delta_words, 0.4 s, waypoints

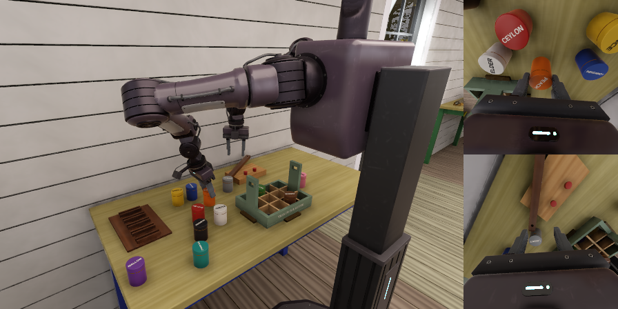R 19 422 1089, 0 100 0, 99 0 -14, 53. L -90 497 872, 25 95 18, -59 0 80, 46. Base. Camera 575, 0 37 93, 100 0 0

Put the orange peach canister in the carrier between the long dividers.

R right 0 L right 132 up 66 away 45 tipaway 0 close 6 B500500500
